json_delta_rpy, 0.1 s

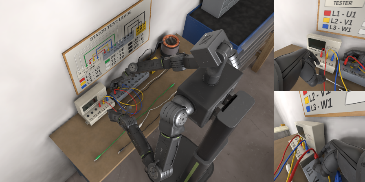R 550 152 912, -35 63 -69, 87 50 1, 2, tips 17 28 91, 15 46 92, 6 38 53, -9 35 47, -18 34 43. L 431 251 958, 46 -55 -70, -77 -64 0, 9, tips 14 -24 91, 14 -54 92, 6 -37 62, -8 -34 55, -18 -32 50. Base. Camera -180 704 2383, 37 -38 -85, -72 -70 1

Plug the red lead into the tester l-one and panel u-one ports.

{"right": {"position": {"x": 0.7, "y": -0.2, "z": 1.3}, "grip": 0.00, "thumb": {"thumb_x": -1.8, "thumb_y": -10.0, "thumb_z": 7.1}, "index": {"index_x": -2.5, "index_y": 10.4, "index_z": 7.5}, "middle": {"middle_x": 0.0, "middle_y": -1.0, "middle_z": 3.0}, "ring": {"ring_x": -0.3, "ring_y": -0.1, "ring_z": 1.6}, "little": {"little_x": 0.0, "little_y": -0.9, "little_z": 1.5}}, "left": {"position": {"x": 0.0, "y": 0.4, "z": -0.1}}}
